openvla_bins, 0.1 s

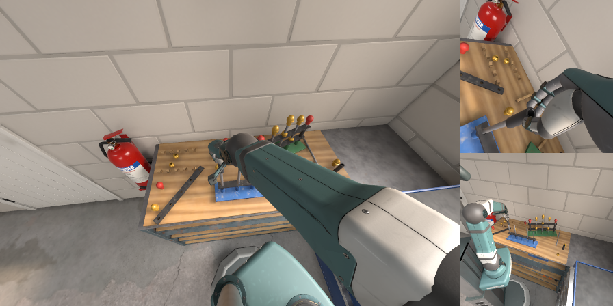R -34 34 556, 7 53 85, -55 -69 47, 12, tips 16 33 124, 23 62 125, 6 58 125. Base. Head 53 54. Camera 763, 0 -58 -81

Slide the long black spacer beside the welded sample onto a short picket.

128 128 129 128 128 128 0 128 128 128 128 128 128 128 128 128 128 128 128 128 128
